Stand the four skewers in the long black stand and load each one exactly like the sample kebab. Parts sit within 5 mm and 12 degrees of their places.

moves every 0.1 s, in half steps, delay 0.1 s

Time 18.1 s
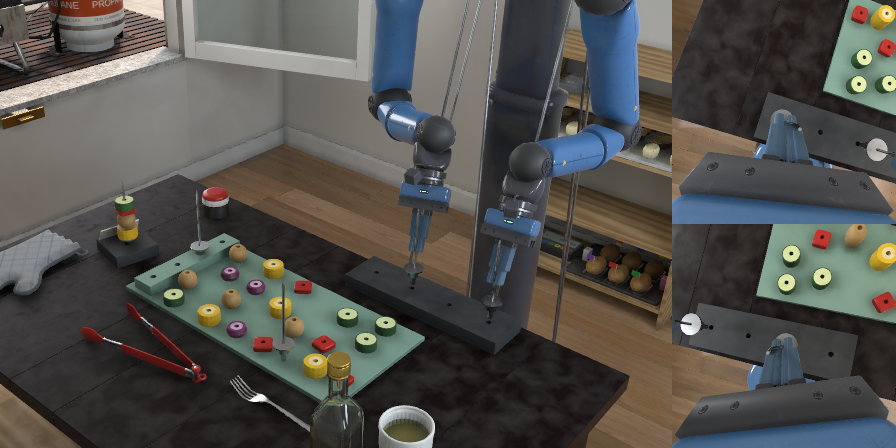C529 R543718622486588456405500530004e534680725 L578718594476588460415500553004e649671673

R499504503 L498504501
R498508504 L497508499
R498510501 L497510499
R500508500 L498508501
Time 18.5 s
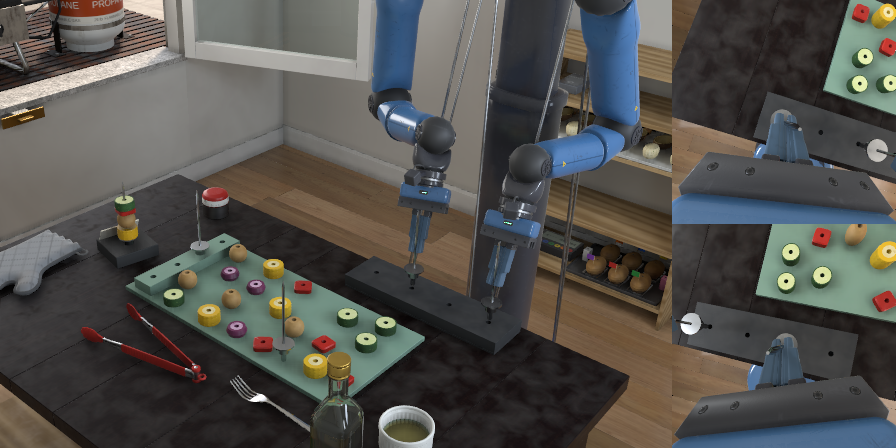C529 R543719623485588456405500531004e534680726 L578719594476588460415500553004e649671673

R500508500 L501510502
R501510502 L501512502
R501508502
L500500500
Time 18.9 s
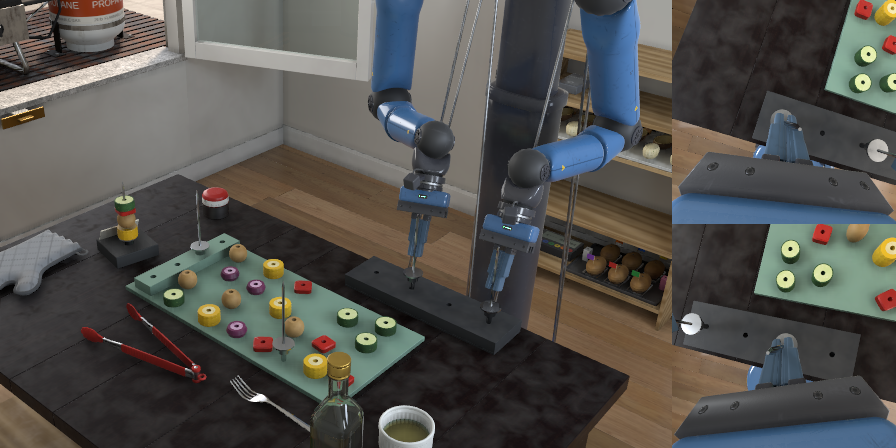C529 R543721623485588456405500531004e534680726 L578721594476588460415500553004e650671673

hold
hold
R500510500 L500510500
R500520500 L500520500
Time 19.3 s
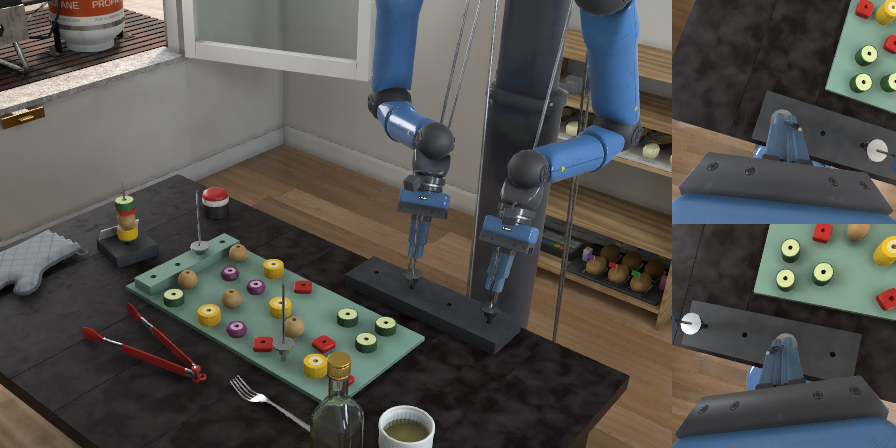C529 R543722623485588455405500531004e534680726 L578722594476588460415500553004e650671673

R500518500 L500520500
R500514500500500500536 L500514500500500500536
hold
hold
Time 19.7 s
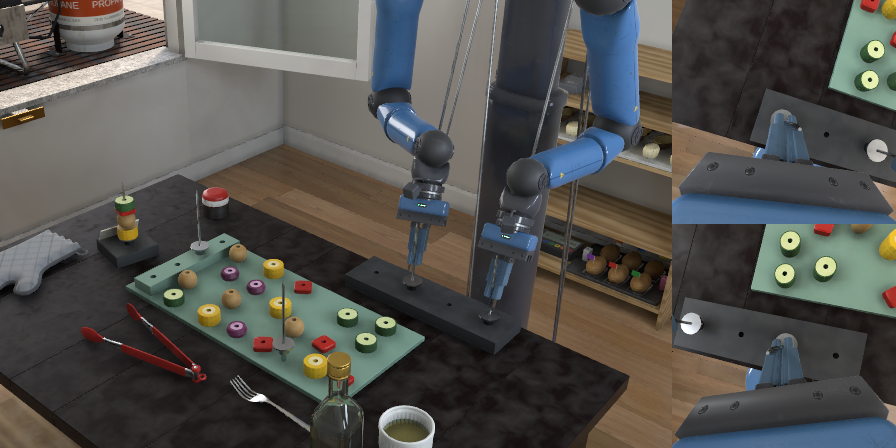C529 R543726623485588456405500531004e534680727 L578726594475588460415500553004e649672673

hold
hold
hold
hold
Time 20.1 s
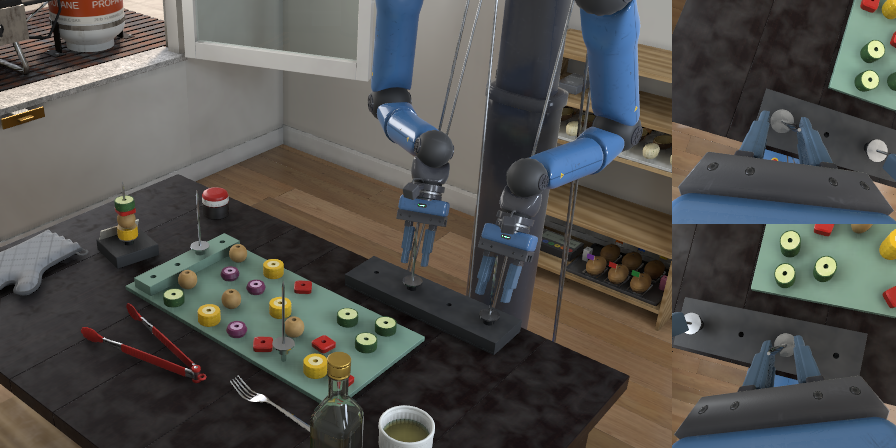C529 R543726623485588456405500531036e534680727 L578726594476588460415500553040e649671673

hold
R500496500500500500506 L500496500500500500506
R500472500 L500474500
R500442500 L500448500
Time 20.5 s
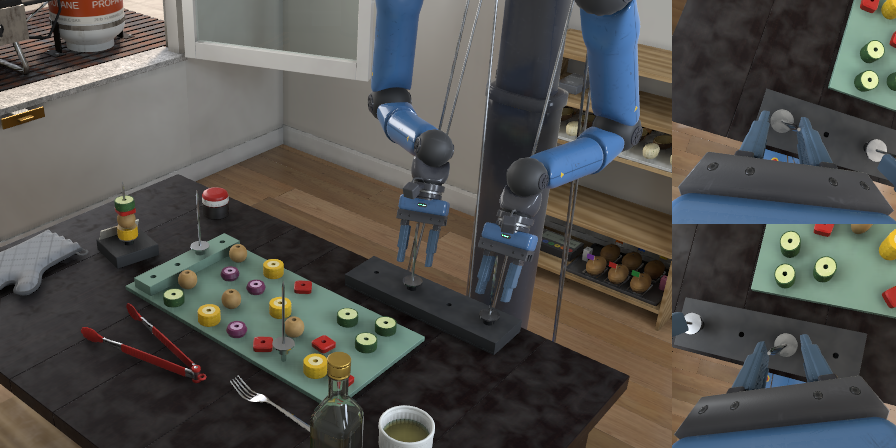C529 R543725623485588456405500531046e534680727 L578725594476588460415500553040e649671673

R500418500 L500426500
R498404501 L500412500
R494398502500502500500 L497406499
R482404505500508500500 L492410498
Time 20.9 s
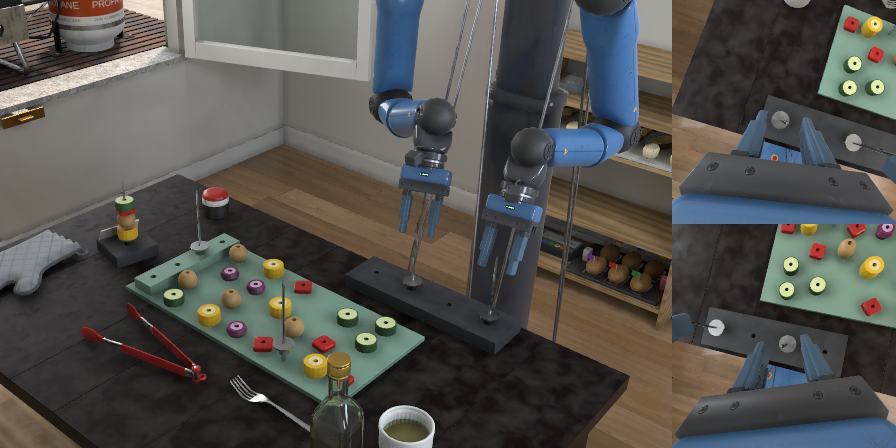C529 R543706623486588455405500531046e535680724 L578708594475588460415500553046e649672672

R450430511500514500500 L467428490
R416458518500520500500 L438446481
R400482522500524500500 L418470476
R395496525501524502500 L409490477500502500500
